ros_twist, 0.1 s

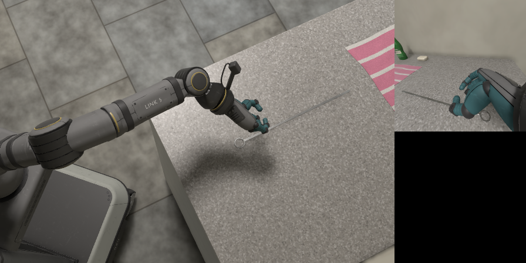R 392 -591 94, 52 -53 -67, -74 -67 -5, 9, tips 15 24 90, 15 54 91, 5 36 62. Camera -15 -547 1178, 28 8 -96, 32 -95 1

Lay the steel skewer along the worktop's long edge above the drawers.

twist: {linear: {x: 0.053, y: -0.080, z: -0.121}, angular: {x: 0.01, y: 0.07, z: 0.19}}
gripper: {position: 0.010}
thumb: {thumb_x: 0.000, thumb_y: 0.000, thumb_z: 0.000}
index: {index_x: 0.000, index_y: 0.000, index_z: 0.000}
middle: {middle_x: 0.000, middle_y: 0.000, middle_z: 0.000}
